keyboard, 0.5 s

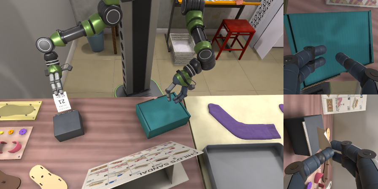R -371 633 486, 33 32 -89, 11 -95 -30, 0, tips 0 -3 142, 12 7 146, -12 7 146. L 178 647 472, -26 89 -36, -93 -33 -13, 16, tips 0 17 145, 12 -16 146, -12 -16 146. Base. Camera 795, 3 79 61, 100 -4 0

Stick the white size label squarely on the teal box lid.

R> d104 r29 s78 q1 L> d28 f2 s19 i10 q8 j8
